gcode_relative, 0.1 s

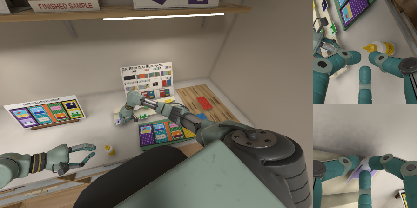R 564 -17 37, 10 46 -88, 19 86 48, 15, tips 0 -17 145, 13 7 143, -12 7 144. L 374 154 178, 10 -74 -67, -90 21 -37, 14, tips 0 15 147, 13 -7 147, -14 -7 147. Base. Head -29 49. Camera 95 -35 685, 58 -32 -75, -48 -88 0

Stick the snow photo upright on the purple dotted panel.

T1 G91 G1 X-0.2 Y1.2 Z7.1 A0.0 B0.0 C0.0 S11.4
T1 M100 (index) -1.9 -0.8 0.0
